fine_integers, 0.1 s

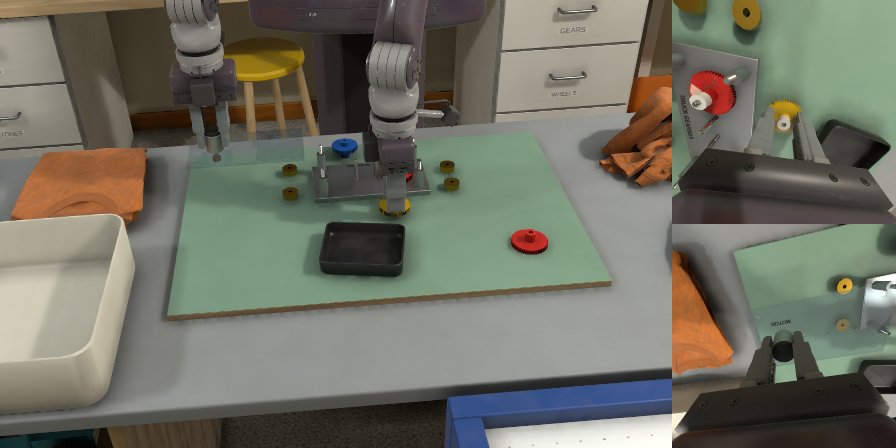R 420 -244 881, 0 0 -100, -11 99 0, 27. L 481 42 800, 0 0 -100, 99 11 0, 28. Base. Camera 1485 22 1493, -80 -6 -59, -4 100 -5
41955,-24379,88139,1693,-31325,15,2663,48068,4152,80011,-20895,-23427,-28,2801,0,0,0

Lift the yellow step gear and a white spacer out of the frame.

41926,-24371,88210,1693,-31324,-6,1832,47967,4158,80322,-20898,-23427,-13,2801,-12,11,0
